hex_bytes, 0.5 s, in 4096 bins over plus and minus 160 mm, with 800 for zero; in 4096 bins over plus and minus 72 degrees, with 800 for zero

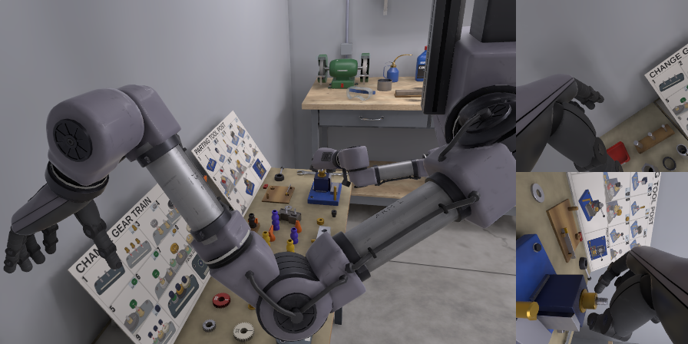R 187 658 1284, 11 65 75, -94 -17 29, 16, tips 14 25 124, 22 68 125, 5 44 65, -12 43 56, -28 40 52. L -277 323 422, 0 100 0, 96 0 -28, 96, tips 15 12 123, 26 -105 124, 5 -106 125, -16 -106 122, -40 -102 103. Base. Camera 759, -4 45 89, 100 8 0

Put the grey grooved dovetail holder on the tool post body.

8AD9215B78C99FD87181B7F971D8028128DD8028008038448047ED8538077F282D800800800800800800000800800800800800800800800800800800800800800800800800800
